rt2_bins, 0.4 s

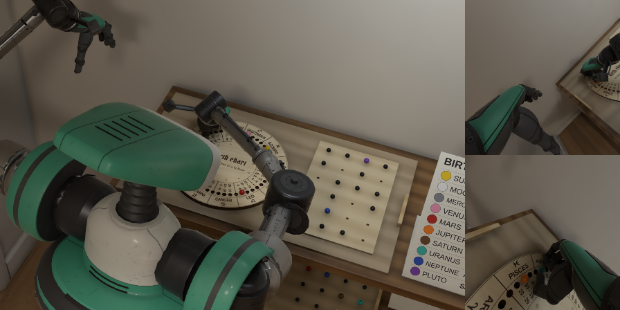R 589 183 19, -1 1 -100, 89 45 0, 11, tips 17 28 107, 17 65 108, 7 43 70, -10 42 61, -21 39 56. L 431 397 286, 0 1 -100, -100 0 0, 96, tips 15 12 123, 21 -106 124, 4 -106 125, -13 -107 122, -28 -104 102. Base. Camera -614 -561 1414, 61 33 -72, 53 -85 5

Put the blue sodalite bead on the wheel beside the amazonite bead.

0 127 125 139 128 128 128 226 128 128 128 128 128 128 128 128 129 128 128 130 128 128 129 128 128 128 128 128 128 0 128 128 128 128 128 128 128 128 128 128 128 128 128 128 128 128 128 128
